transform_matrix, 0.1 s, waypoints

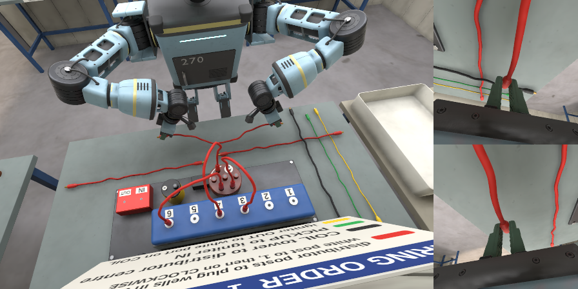R 350 -223 77, -5 -47 -88, 99 -16 3, 14. L 377 262 77, 0 48 -87, -100 -2 -2, 14. Base. Camera 876 -50 765, -54 5 -84, 16 99 -4
right matrix: 0.152 0.987 -0.052 0.350 0.867 -0.159 -0.472 -0.223 -0.474 0.027 -0.880 0.077; gripper: 0.014
left matrix: 0.029 -1.000 0.004 0.377 -0.874 -0.023 0.485 0.262 -0.484 -0.017 -0.875 0.077; gripper: 0.014
base: 0.000 0.000 0.000

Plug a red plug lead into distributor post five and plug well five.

right matrix: 0.222 0.974 -0.044 0.359 0.937 -0.226 -0.266 -0.219 -0.269 0.018 -0.963 0.106; gripper: 0.000
left matrix: 0.018 -1.000 0.013 0.386 -0.959 -0.013 0.282 0.255 -0.282 -0.018 -0.959 0.105; gripper: 0.000
